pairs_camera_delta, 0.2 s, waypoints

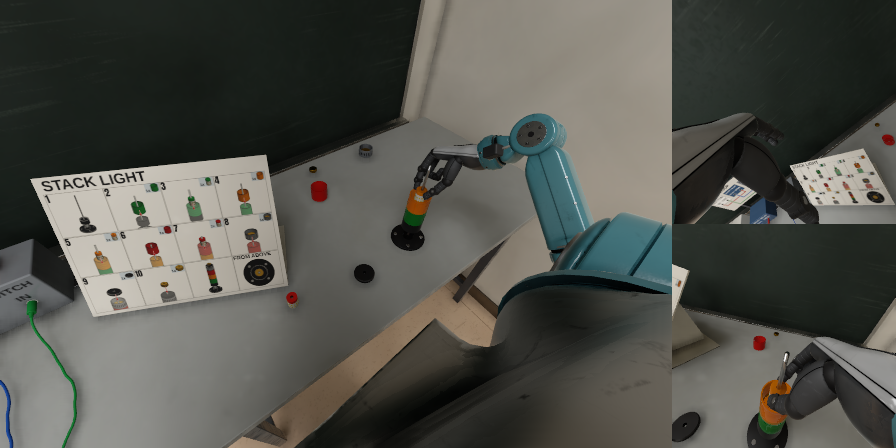R 196 -78 611, -46 72 52, -40 -69 61, 9, tips 15 30 124, 15 64 126, 7 44 65. L -153 -252 60, -7 59 81, 61 67 -43, 96, tips 15 12 123, 21 -106 124, 4 -106 125. Base. Camera 579, 0 -66 -75

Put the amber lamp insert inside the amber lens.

R: position x=+0 y=+4 z=+4 rotation rx=+0.1 ry=+0.1 rz=+0.0 grip=-9 thumb thumb_x=+0 thumb_y=+7 thumb_z=-1 index index_x=+1 index_y=-7 index_z=-2 middle middle_x=+0 middle_y=+0 middle_z=+0
